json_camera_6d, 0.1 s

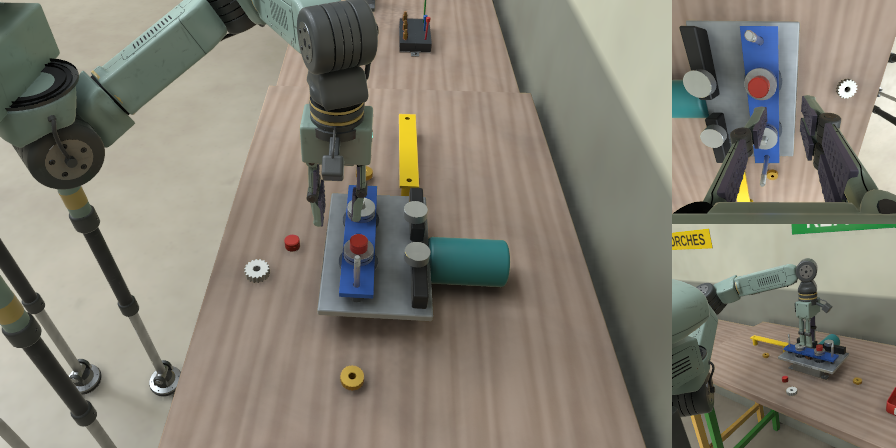R 3 -23 747, 1 71 71, -100 -5 6, 37. Base. Camera 670, -1 -71 -71
{"arm": {"position": [0.003, -0.023, 0.747], "rotation": [-0.073, 0.707, -0.704, -0.997, -0.047, 0.057], "gripper": 0.037}, "base": [0.000, 0.000, 0.000]}

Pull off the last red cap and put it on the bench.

{"arm": {"position": [0.026, -0.002, 0.738], "rotation": [-0.073, 0.708, -0.703, -0.997, -0.041, 0.062], "gripper": 0.037}, "base": [0.000, 0.000, 0.000]}
